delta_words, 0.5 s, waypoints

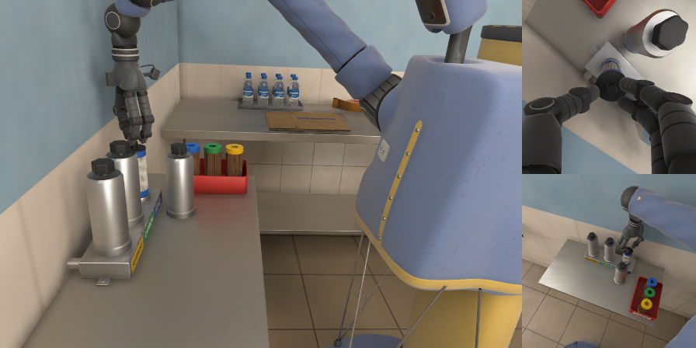R -308 295 932, 0 100 0, 68 0 -73, 26, tips 0 -25 177, 15 24 178, -15 24 178. Base. Camera 511, 2 39 92, 100 -5 0

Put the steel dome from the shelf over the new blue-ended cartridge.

R right 64 up 18 near 2 open 11t500491500i500508500m500508500 B500500500
